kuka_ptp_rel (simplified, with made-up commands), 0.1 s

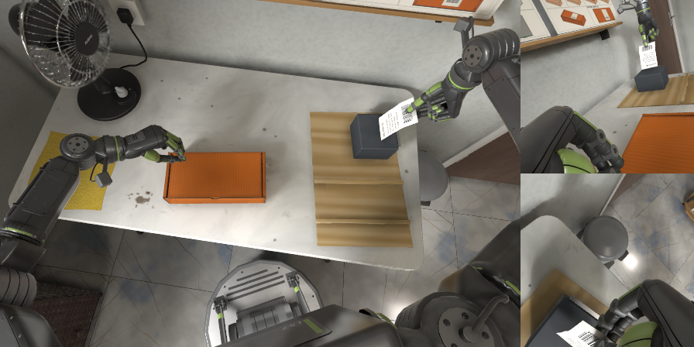R joints 74 76 -70 77 83 -94 107, 450 -526 190, 18 54 -82, -25 -79 -57, 0, tips 15 41 124, 24 54 125, 6 52 125, -10 42 57, -22 41 52. L joints 67 38 -81 67 142 -56 -64, 530 87 135, -20 -49 -85, -36 84 -41, 0, tips 16 -42 123, 24 -50 125, 6 -49 124, -10 -41 61, -22 -40 55. Torso joints 394. Base. Camera 183 -19 809, 33 -12 -94, -30 -95 1

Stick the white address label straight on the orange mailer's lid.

R: PTP_REL {A1 0.47, A2 -0.36, A3 0.19, A4 0.49, A5 0.25, A6 -0.43, A7 -1.84}
